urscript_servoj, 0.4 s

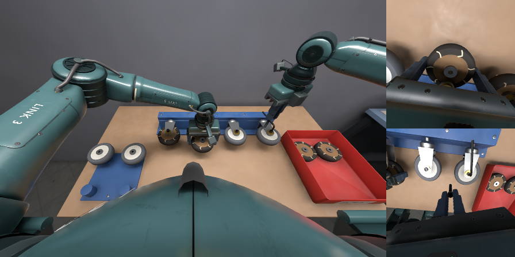R joints 99 60 -94 109 96 -92 -151, 433 -279 231, 0 0 -100, 33 -94 0, 12. L joints 91 5 -112 87 -88 68 82, 424 -40 80, 1 -1 -100, 0 100 -1, 99. Torso joints 445. Base. Head 0 50. Camera 107 0 548, 64 0 -77, 0 -100 0
servoj([1.7346, 1.0557, -1.6460, 1.8985, 1.6677, -1.6083, -2.6382]) # right
rq_move(227) # right
servoj([1.5864, 0.0790, -1.9482, 1.5100, -1.5369, 1.1867, 1.4228]) # left
rq_move(24) # left
set_torso([0.445])
set_base([0.000, 0.000, 0.0000])
set_head([0.0010, 0.8713])

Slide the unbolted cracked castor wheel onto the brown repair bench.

rq_move(255) # right
servoj([1.5980, 0.1169, -1.9905, 1.7793, -1.6393, 1.1508, 1.6728]) # left
rq_move(56) # left
set_head([0.0032, 0.8708])
